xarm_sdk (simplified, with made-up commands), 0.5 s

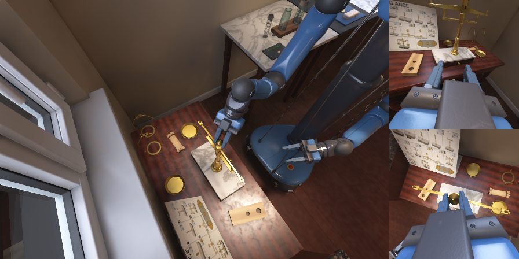R 706 -9 368, 50 25 -83, 44 -90 -1, 25. L 438 137 208, 88 -42 -21, -43 -90 0, 50. Base. Camera 909 241 1054, -18 -45 -88, -87 48 -6
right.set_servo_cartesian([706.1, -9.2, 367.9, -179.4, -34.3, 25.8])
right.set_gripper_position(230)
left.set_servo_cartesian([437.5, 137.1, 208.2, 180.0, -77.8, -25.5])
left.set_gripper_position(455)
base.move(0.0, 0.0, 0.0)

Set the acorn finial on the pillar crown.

right.set_servo_cartesian([706.3, -6.8, 366.5, -179.9, -34.0, -19.9])
right.set_gripper_position(3)
left.set_servo_cartesian([437.8, 137.1, 208.2, 180.0, -77.6, -25.5])
base.move(-0.1, 0.0, 0.0)
